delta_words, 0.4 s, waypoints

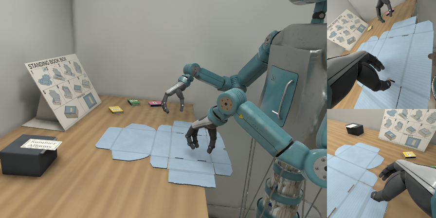R 81 363 1084, 15 84 -52, -98 19 3, 50, tips 15 13 124, 21 79 125, 4 79 125. L 169 386 760, 11 99 1, 74 -7 -67, 41, tips 16 -20 124, 21 -73 125, 5 -79 125. Base. Camera 439, 3 32 95, 100 -8 0

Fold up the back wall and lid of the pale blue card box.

R left 21 up 3 tipnear 15 cw 6 tipright 4 close 4t500502500i500499500m500500500 L right 37 down 8 away 52 tipaway 4 cw 13 tipright 2 open 6t499504501i500495501m500501500 B500500500
